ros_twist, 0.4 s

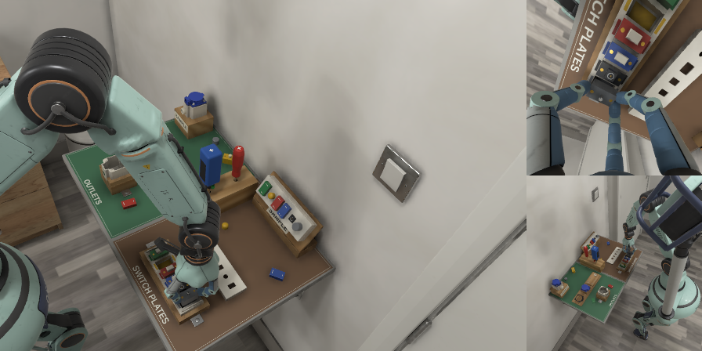R 369 -164 860, 0 0 -100, 99 10 0, 28, tips 0 -46 147, 8 6 146, -8 6 146. Base. Camera 164 -578 1776, 42 53 -74, 86 -49 14

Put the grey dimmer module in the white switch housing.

twist: {linear: {x: -0.003, y: 0.002, z: -0.011}, angular: {x: -0.02, y: 0.04, z: 0.00}}
gripper: {position: 0.013}
thumb: {thumb_x: 0.000, thumb_y: 0.000, thumb_z: 0.000}
index: {index_x: 0.000, index_y: 0.000, index_z: 0.000}
middle: {middle_x: 0.000, middle_y: 0.000, middle_z: 0.000}
cmd_vel: {linear: {x: 0.000, y: 0.000}, angular: {z: 0.000}}
